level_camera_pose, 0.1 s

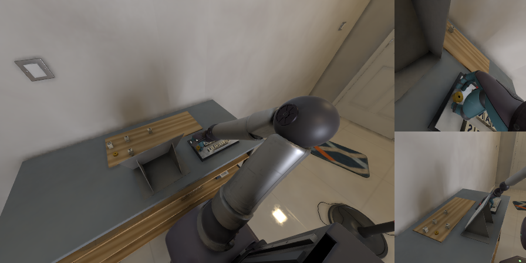R 6 619 496, 0 100 -1, -59 1 81, 37, tips 17 23 124, 25 74 125, 6 77 125, -10 40 59, -22 41 54. Base. Head -31 44. Camera 1409, 0 70 71, 100 0 0
R502655374500600499441501581037t500500500i500500500m500500500r500500500l500500500 B500500500 E500500

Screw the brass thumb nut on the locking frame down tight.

R502655374500600499412501547040t498497501i498501501m500495500r500501505l501498505
